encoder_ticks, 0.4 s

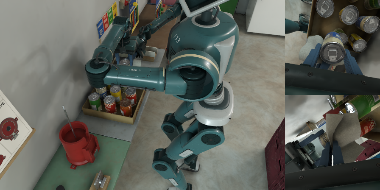R joints 47 69 -74 124 -28 24 -164, 364 -78 979, 17 97 -19, -34 -12 -93, 5. L joints 91 10 -86 101 -89 94 5, 373 -37 989, 1 1 -100, 100 6 1, 53. Torso joints 394. Base. Camera 50 829 1692, 19 -68 -71, -97 -24 -3
2584,2831,1212,3463,1730,2317,180,5,3084,2159,1070,3201,1037,3121,2103,53,394,0,0,2048

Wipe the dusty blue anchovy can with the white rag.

2584,2828,1212,3464,1730,2314,180,7,3115,2157,1097,3194,1071,3143,2268,42,394,0,0,2048
